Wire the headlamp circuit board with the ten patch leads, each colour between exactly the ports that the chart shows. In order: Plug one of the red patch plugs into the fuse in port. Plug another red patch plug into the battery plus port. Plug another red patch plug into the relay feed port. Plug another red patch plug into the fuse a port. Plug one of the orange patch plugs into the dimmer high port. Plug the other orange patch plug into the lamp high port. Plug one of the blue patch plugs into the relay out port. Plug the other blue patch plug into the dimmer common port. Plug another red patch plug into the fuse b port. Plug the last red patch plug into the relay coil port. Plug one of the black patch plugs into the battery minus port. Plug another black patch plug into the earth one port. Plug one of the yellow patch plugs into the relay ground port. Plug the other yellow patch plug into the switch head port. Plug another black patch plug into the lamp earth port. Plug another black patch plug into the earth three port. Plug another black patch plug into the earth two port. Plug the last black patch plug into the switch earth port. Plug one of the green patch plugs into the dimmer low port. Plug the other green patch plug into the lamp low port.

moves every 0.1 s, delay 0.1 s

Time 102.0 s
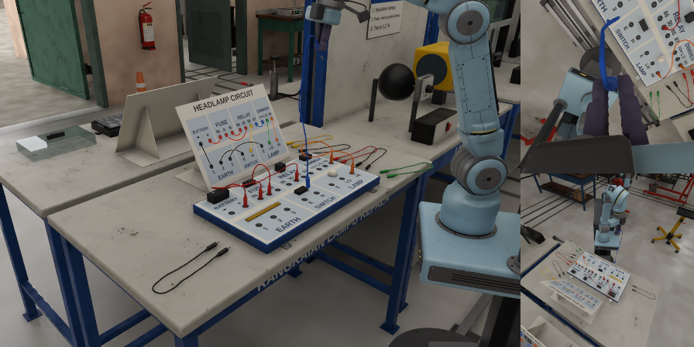C526 R541552533483598492461500592010e623534528

hold
hold
hold
hold
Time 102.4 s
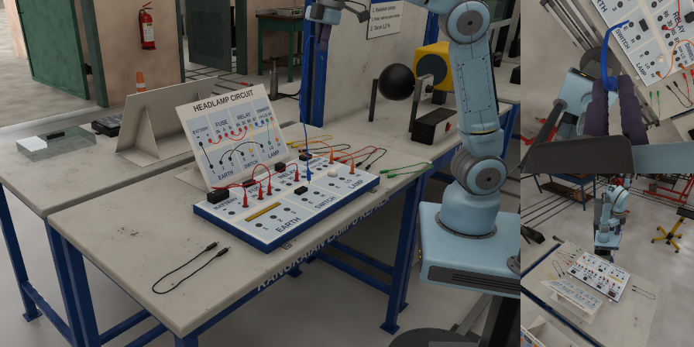C526 R541552533483598492461500592010e623534528

hold
hold
hold
hold
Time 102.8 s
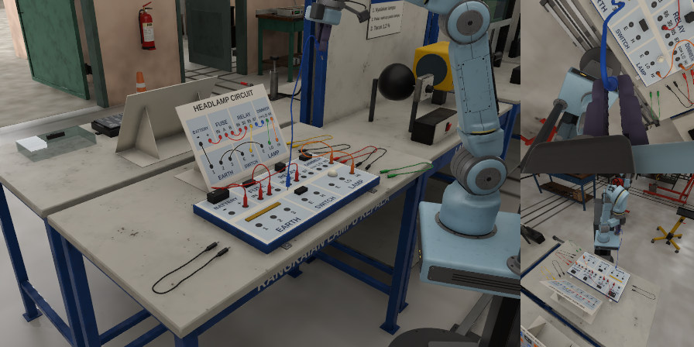C526 R541552533483598492461500592010e623534528

hold
R501509504
R503519509
R505528514
